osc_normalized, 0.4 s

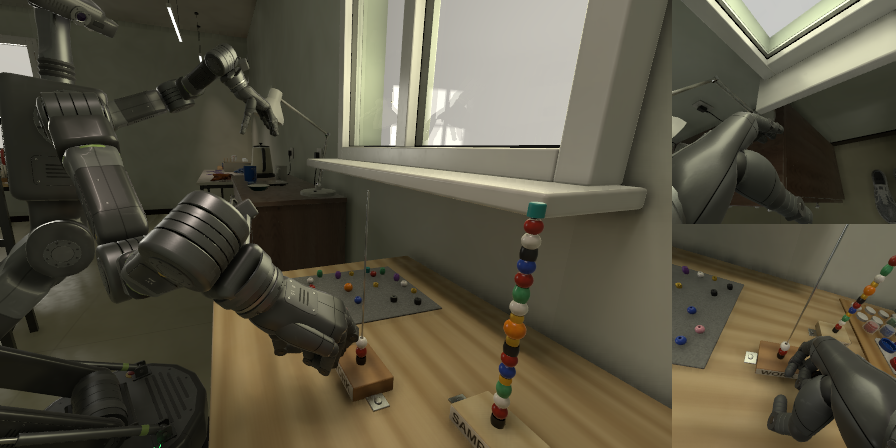R 209 -740 51, 20 25 -95, 78 -63 0, 14, tips 17 26 106, 17 66 108, 6 44 70, -10 42 61, -22 41 55. L 495 -86 363, 0 0 -100, -100 0 0, 96, tips 15 12 123, 21 -106 124, 4 -106 125, -13 -107 122, -28 -104 102. Camera -2 -1010 315, 65 72 -25, 74 -67 2

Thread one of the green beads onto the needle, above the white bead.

[0.238, 0.464, -0.021, -0.053, 0.069, -0.292, 0.66, 0.000, 0.000, 0.000, 0.000, 0.000, 0.000, 0.000, 0.002, 0.013, 0.001, 0.001, 0.015, -0.002, 0.000, 0.009, 0.005, 0.003, -0.002, 0.000, 0.000, 0.000, -1.00, 0.000, 0.000, 0.000, 0.000, 0.000, 0.000, 0.000, 0.000, 0.000, 0.000, 0.000, 0.000, 0.000, 0.000, 0.000]
